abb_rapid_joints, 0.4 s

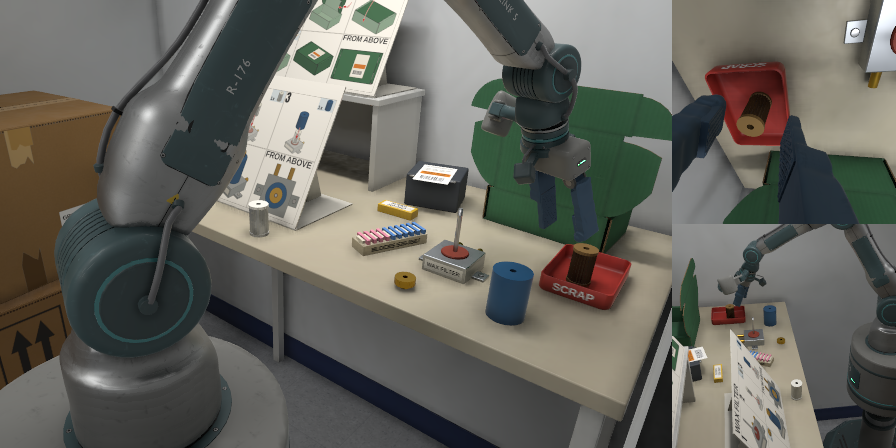R joints 22 26 99 -1 35 2, 619 -239 114, 32 -14 -94, 39 92 -1, 54. Torso joints 117. Camera -201 -416 432, 74 54 -41, 60 -80 3
MoveAbsJ [21.8,26.2,98.6,-1.3,34.6,1.9], vmax, fine, tool0;
g_MoveTo 54.3;
Set_torso [116.7];

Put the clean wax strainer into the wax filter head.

MoveAbsJ [16.2,12.8,114.7,0.2,33.4,-1.8], vmax, fine, tool0;
